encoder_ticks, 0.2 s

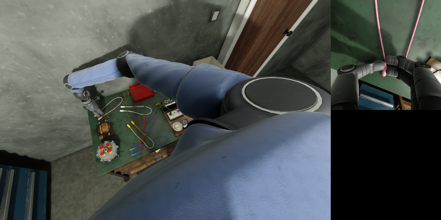R joints 70 3 -101 49 -69 -7 -55, 873 46 824, -2 0 -100, -98 -19 2, 0, tips 0 -13 159, 15 7 159, -15 10 159. Torso joints 942. Base. Head -39 58. Camera 112 -47 1742, 41 -33 -85, -63 -77 0
2844,2088,904,2606,1265,1967,1426,0,0,-13,159,15,7,159,-15,10,159,942,0,0,2048,1600,2708

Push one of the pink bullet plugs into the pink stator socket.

2841,2094,902,2623,1280,1949,1435,0,0,-4,153,15,1,156,-15,3,156,941,0,0,2048,1601,2708
